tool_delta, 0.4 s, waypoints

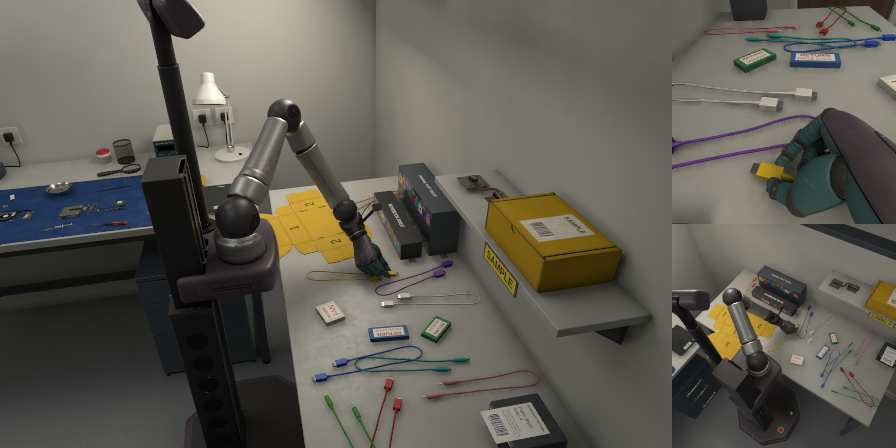R 125 955 1242, 61 79 -6, -11 0 -99, 4, tips 16 33 124, 16 60 125, 6 44 71, -10 40 62, -21 39 56. Base. Camera 1819, -2 53 85, 100 4 0

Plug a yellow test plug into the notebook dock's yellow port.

R509500489499500500496t500509498i501491498m500500495r500501496l500501496 B500500500
